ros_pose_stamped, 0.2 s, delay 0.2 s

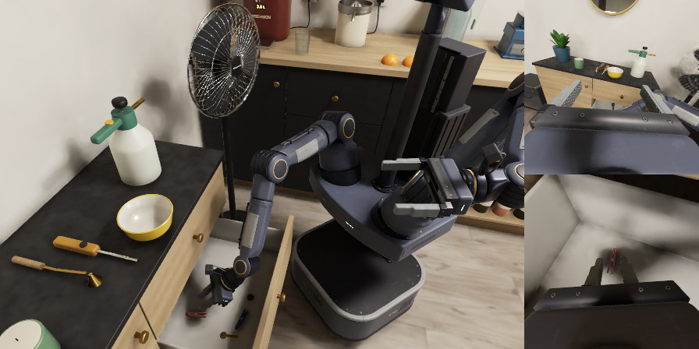R 687 -40 82, 66 -22 -71, -30 -95 2, 32. L 336 266 678, 82 -56 -7, -56 -83 5, 110. Camera 797 553 1110, -38 -66 -64, -87 50 0
right_pose: {position: {x: 0.6874, y: -0.0403, z: 0.0823}, orientation: {x: 0.915, y: -0.137, z: 0.373, w: 0.065}}
right_gripper: {position: 0.0317}
left_pose: {position: {x: 0.3364, y: 0.2664, z: 0.6784}, orientation: {x: 0.705, y: -0.198, z: 0.645, w: 0.220}}
left_gripper: {position: 0.1100}

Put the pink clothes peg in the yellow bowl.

right_pose: {position: {x: 0.7005, y: -0.0437, z: 0.0555}, orientation: {x: 0.907, y: -0.176, z: 0.376, w: 0.075}}
left_pose: {position: {x: 0.3363, y: 0.2662, z: 0.6785}, orientation: {x: 0.704, y: -0.199, z: 0.646, w: 0.220}}
